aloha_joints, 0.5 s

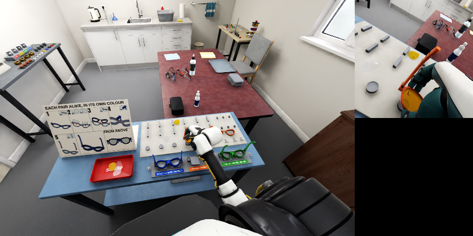R joints -5 13 112 14 -62 20, 443 -266 60, 13 22 -97, 98 -19 9, 39, tips 15 19 124, 24 72 125, 7 73 125, -10 41 57, -21 40 52. Torso joints 462. Base. Head -23 47. Camera 63 -35 714, 63 -26 -73, -39 -92 0
[-0.095, 0.235, 1.957, 0.239, -1.085, 0.354, 0.41, 0.015, 0.019, 0.124, 0.024, 0.072, 0.125, 0.007, 0.073, 0.125, -0.010, 0.041, 0.057, -0.021, 0.040, 0.052, 0.462, 0.000, 0.000, 0.000, -0.400, 0.822]

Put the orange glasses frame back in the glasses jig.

[-0.083, 0.227, 1.975, 0.221, -1.128, 0.350, 0.25, 0.017, 0.036, 0.121, 0.023, 0.063, 0.124, 0.006, 0.065, 0.123, -0.011, 0.042, 0.056, -0.022, 0.042, 0.051, 0.462, 0.001, 0.002, 0.000, -0.400, 0.822]
